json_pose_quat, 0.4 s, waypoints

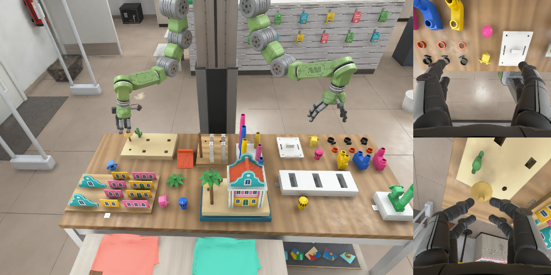R 472 -462 122, 11 -23 -97, 87 49 -1, 26, tips 19 -21 146, 18 21 146, -18 21 147, -18 -21 147. L 464 537 202, 0 0 -100, 0 -100 0, 126, tips 18 74 147, 18 -74 147, -18 -74 147, -18 74 147. Base. Camera 1461 71 986, -73 -8 -68, -6 100 -4
{"right": {"position": [0.472, -0.462, 0.122], "rotation": [0.107, 0.498, 0.858, -0.070], "gripper": 0.026, "thumb": [0.019, -0.021, 0.146], "index": [0.018, 0.021, 0.146], "middle": [-0.018, 0.021, 0.147], "ring": [-0.018, -0.021, 0.147]}, "left": {"position": [0.464, 0.537, 0.202], "rotation": [0.000, -1.000, 0.000, 0.000], "gripper": 0.126, "thumb": [0.018, 0.074, 0.147], "index": [0.018, -0.074, 0.147], "middle": [-0.018, -0.074, 0.147], "ring": [-0.018, 0.074, 0.147]}, "base": [0.000, 0.000, 0.000]}

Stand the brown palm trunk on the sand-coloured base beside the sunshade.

{"right": {"position": [0.487, -0.410, 0.159], "rotation": [0.098, 0.498, 0.859, -0.064], "gripper": 0.027, "thumb": [0.019, -0.021, 0.147], "index": [0.018, 0.021, 0.147]}}
